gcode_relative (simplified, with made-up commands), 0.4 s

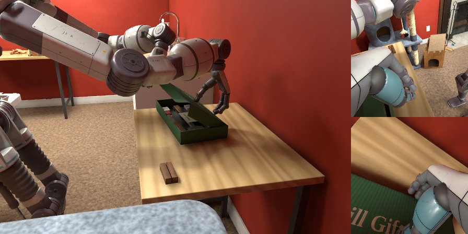R 792 12 98, -56 1 -83, 83 -3 -56, 84, tips 21 4 153, 30 111 154, 6 107 153. L 526 100 189, -38 1 -93, 1 100 1, 0, tips 21 -51 153, 30 -65 155, 5 -62 154. Base. Camera 458 -1064 502, 16 91 -38, 98 -17 -1

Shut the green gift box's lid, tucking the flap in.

T1 G91 G1 X0.0 Y0.0 Z0.0 A0.0 B0.0 C0.0 S98.7
T2 G91 G1 X0.0 Y0.0 Z0.0 A0.0 B0.0 C0.0 S0.3
T2 M100 (thumb) 0.0 2.2 0.8
T2 M100 (index) 0.2 -1.0 0.9
T2 M100 (middle) 0.0 -0.8 0.7
